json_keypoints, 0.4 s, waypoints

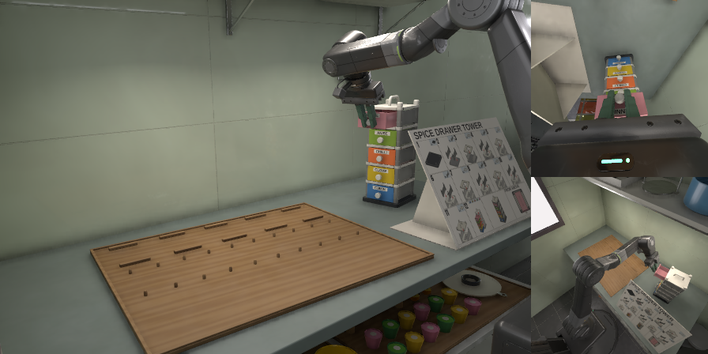R 667 -126 267, 8 -45 -89, 99 17 0, 17. Base. Camera -129 837 410, 78 -58 -24, -60 -80 -3
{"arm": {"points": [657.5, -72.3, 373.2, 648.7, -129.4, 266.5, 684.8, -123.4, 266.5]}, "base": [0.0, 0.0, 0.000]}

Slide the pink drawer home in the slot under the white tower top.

{"arm": {"points": [658.9, -80.0, 373.5, 657.9, -136.1, 266.9, 678.2, -132.7, 266.9]}}
